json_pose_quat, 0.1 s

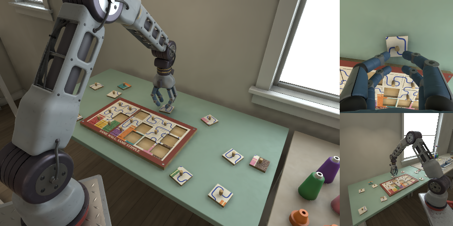R 649 -464 57, -1 0 -100, -72 -69 0, 24, tips 18 -20 146, 18 20 147, -18 19 146, -18 -19 146. Base. Camera -123 -160 604, 74 -32 -59, -39 -92 1
{"arm": {"position": [0.649, -0.464, 0.057], "rotation": [0.000, 0.920, -0.392, -0.003], "gripper": 0.024, "thumb": [0.018, -0.020, 0.146], "index": [0.018, 0.020, 0.147], "middle": [-0.018, 0.019, 0.146], "ring": [-0.018, -0.019, 0.146]}, "base": [0.000, 0.000, 0.000]}

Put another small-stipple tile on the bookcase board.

{"arm": {"position": [0.651, -0.468, 0.053], "rotation": [0.000, 0.922, -0.387, -0.003], "gripper": 0.025, "middle": [-0.018, 0.020, 0.147], "ring": [-0.018, -0.020, 0.146]}}
